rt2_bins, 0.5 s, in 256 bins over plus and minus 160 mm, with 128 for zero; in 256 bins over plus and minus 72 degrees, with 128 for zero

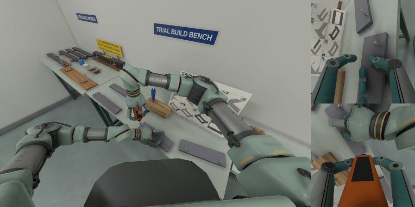R 469 65 173, 1 -1 -100, 20 98 -1, 36, tips 0 -29 145, 27 14 145, -14 11 145. L 400 -55 35, 18 -80 -57, -91 10 -41, 31, tips 0 21 144, 23 -13 146, -19 -13 145. Base. Camera 104 -5 618, 70 -5 -71, -7 -100 0

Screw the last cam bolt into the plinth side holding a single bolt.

0 128 128 127 128 128 128 217 128 128 128 128 128 128 128 128 128 128 128 128 128 128 128 189 128 128 128 128 128 128 128 128 128 128 128 128
